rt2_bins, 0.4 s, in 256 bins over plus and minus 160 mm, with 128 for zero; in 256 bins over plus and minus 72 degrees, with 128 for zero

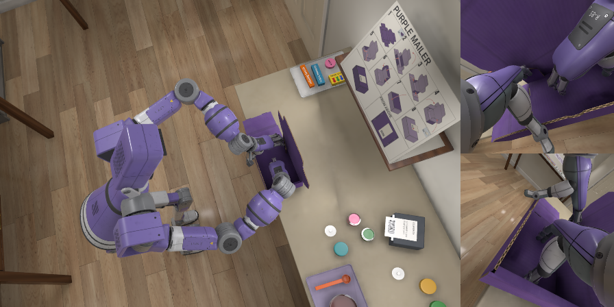R 619 -47 16, 11 1 -99, 1 100 2, 86, tips 15 -4 124, 23 97 126, 6 96 125, -10 40 66. L 600 57 48, -5 -1 -100, -98 -18 5, 96, tips 13 36 106, 22 -129 107, 4 -130 108, -13 -131 104. Base. Camera 520 -507 1599, -4 37 -93, 95 -28 -15

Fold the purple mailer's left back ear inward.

0 128 128 128 128 128 128 67 128 129 129 129 128 128 128 128 128 128 128 128 109 148 141 128 128 126 0 128 128 128 128 127 127 128 128 128 128 128 128 128 128 128
